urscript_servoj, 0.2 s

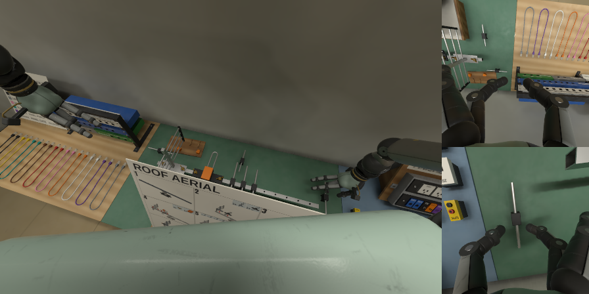R joints 74 77 -123 85 -49 10 31, 301 -540 88, -17 15 -97, 39 92 7, 36, tips 0 -27 145, 23 102 129, 0 26 146, -23 102 129. L joints 129 63 -131 92 -83 16 5, 505 476 413, 0 1 -100, 33 94 0, 26, tips 0 23 144, 23 -102 129, 0 -21 147, -23 -102 129. Torso joints 934. Base. Camera 122 -6 846, 52 -3 -85, -7 -100 0
servoj([1.2910, 1.3512, -2.1519, 1.4882, -0.8607, 0.1748, 0.5356]) # right
rq_move(183) # right
set_thumb([0.000, -0.027, 0.145]) # right
set_index([0.023, 0.102, 0.129]) # right
set_middle([0.000, 0.026, 0.146]) # right
set_ring([-0.023, 0.102, 0.129]) # right
servoj([2.2434, 1.1008, -2.2898, 1.6139, -1.4564, 0.2764, 0.0836]) # left
rq_move(203) # left
set_thumb([0.000, 0.023, 0.144]) # left
set_index([0.023, -0.102, 0.129]) # left
set_middle([0.000, -0.021, 0.147]) # left
set_ring([-0.023, -0.102, 0.129]) # left
set_torso([0.934])
set_base([0.000, 0.000, 0.0000])

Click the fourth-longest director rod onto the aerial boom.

servoj([1.2559, 1.3299, -2.1583, 1.4693, -0.8145, 0.1749, 0.5404]) # right
rq_move(182) # right
set_index([0.023, 0.103, 0.129]) # right
servoj([2.2450, 1.1021, -2.2896, 1.6158, -1.4577, 0.2759, 0.0839]) # left
set_thumb([0.000, 0.022, 0.145]) # left
set_index([0.023, -0.102, 0.130]) # left
